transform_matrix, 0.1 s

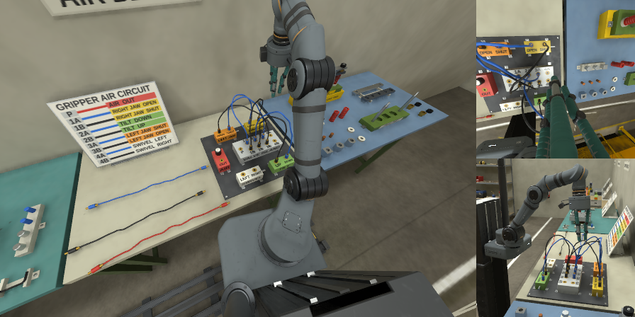R 598 -143 311, 12 -11 -99, 77 -62 17, 25. Base. Head -13 55. Camera 11 153 708, 56 -13 -82, -22 -98 0
matrix: 0.627 0.769 0.124 0.598 0.779 -0.616 -0.115 -0.143 -0.012 0.169 -0.986 0.311; gripper: 0.025
base: 0.000 0.000 0.000
head: -0.221 0.961

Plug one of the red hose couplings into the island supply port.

matrix: 0.551 0.831 0.079 0.564 0.815 -0.515 -0.267 -0.112 -0.181 0.211 -0.961 0.336
